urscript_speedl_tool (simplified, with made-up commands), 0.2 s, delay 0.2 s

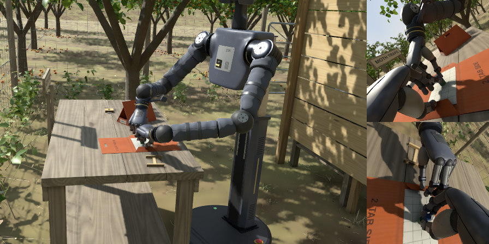R -152 584 1649, 8 99 10, -22 11 -97, 3, tips 14 36 124, 24 54 125, 6 54 123, -10 43 56, -22 42 51. L -134 579 1579, -28 83 48, 49 55 -68, 17, tips 15 -31 124, 24 -63 125, 6 -63 125, -10 -40 66, -21 -39 60. Base. Camera 616, 2 29 96, 100 -7 0

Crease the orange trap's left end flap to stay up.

right: speedl(in_tool([0.000, 0.000, 0.000, 0.00, 0.00, 0.00]), a=5)
right: rq_move(255)
right: set_thumb([0.000, 0.000, 0.000])
right: set_index([0.000, 0.000, 0.000])
right: set_middle([0.000, 0.000, 0.000])
right: set_ring([0.000, 0.000, 0.000])
right: set_little([0.000, 0.000, 0.000])
left: speedl(in_tool([-0.001, 0.002, 0.011, 0.06, 0.00, -0.01]), a=5)
left: rq_move(214)
left: set_thumb([0.000, 0.000, 0.000])
left: set_index([0.000, 0.000, 0.000])
left: set_middle([0.000, 0.000, 0.000])
left: set_ring([0.000, 0.000, 0.000])
left: set_little([0.000, 0.000, 0.000])
set_base([0.000, 0.000, 0.00])
